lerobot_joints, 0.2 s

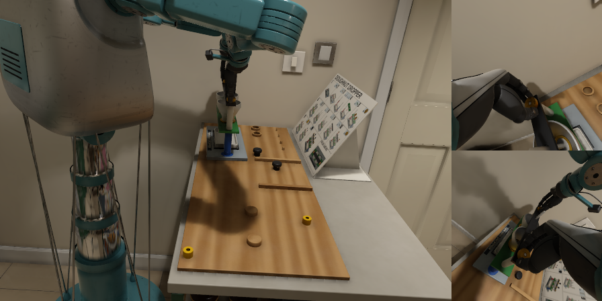R joints 71 66 -89 126 57 -46 26, 388 -192 226, 0 0 -100, 73 69 0, 20, tips 13 26 124, 22 60 125, 4 64 126. L joints 77 -23 -86 26 40 -92 106, 564 -14 227, 0 0 -100, -57 -82 0, 21, tips 15 -26 124, 20 -62 126, 4 -61 126. Torso joints 488. Base. Camera -442 -932 532, 68 61 -41, 69 -72 7
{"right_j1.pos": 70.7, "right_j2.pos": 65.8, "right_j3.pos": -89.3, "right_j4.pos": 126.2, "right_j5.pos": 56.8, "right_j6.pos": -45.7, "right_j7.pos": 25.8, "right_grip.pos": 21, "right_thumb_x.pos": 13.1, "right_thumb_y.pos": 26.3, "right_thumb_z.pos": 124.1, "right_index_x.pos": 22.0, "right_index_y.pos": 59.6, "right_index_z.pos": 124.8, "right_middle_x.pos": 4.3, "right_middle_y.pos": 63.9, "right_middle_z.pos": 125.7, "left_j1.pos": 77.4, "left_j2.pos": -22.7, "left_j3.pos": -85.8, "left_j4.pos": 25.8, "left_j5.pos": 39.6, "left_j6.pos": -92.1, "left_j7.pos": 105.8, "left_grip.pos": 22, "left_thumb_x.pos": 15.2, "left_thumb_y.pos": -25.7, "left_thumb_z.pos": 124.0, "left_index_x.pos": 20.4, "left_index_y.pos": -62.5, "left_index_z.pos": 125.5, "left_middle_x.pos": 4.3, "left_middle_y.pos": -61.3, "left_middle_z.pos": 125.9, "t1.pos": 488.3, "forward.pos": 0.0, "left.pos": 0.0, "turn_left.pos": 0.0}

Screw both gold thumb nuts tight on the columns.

{"right_j1.pos": 70.7, "right_j2.pos": 65.9, "right_j3.pos": -89.2, "right_j4.pos": 126.0, "right_j5.pos": 56.4, "right_j6.pos": -45.9, "right_j7.pos": 26.3, "right_grip.pos": 5, "right_thumb_x.pos": 23.4, "right_thumb_y.pos": 51.4, "right_thumb_z.pos": 116.0, "right_index_x.pos": 20.1, "right_index_y.pos": 49.9, "right_index_z.pos": 121.4, "right_middle_x.pos": 4.6, "right_middle_y.pos": 51.2, "right_middle_z.pos": 120.7, "left_j1.pos": 77.4, "left_j2.pos": -23.1, "left_j3.pos": -85.8, "left_j4.pos": 25.0, "left_j5.pos": 39.7, "left_j6.pos": -91.8, "left_j7.pos": 105.5, "left_grip.pos": 6, "left_thumb_x.pos": 16.5, "left_thumb_y.pos": -40.8, "left_thumb_z.pos": 120.0, "left_index_x.pos": 20.2, "left_index_y.pos": -47.2, "left_index_z.pos": 119.9, "left_middle_x.pos": 4.5, "left_middle_y.pos": -59.1, "left_middle_z.pos": 124.7, "t1.pos": 488.3, "forward.pos": 0.0, "left.pos": 0.0, "turn_left.pos": 0.0}
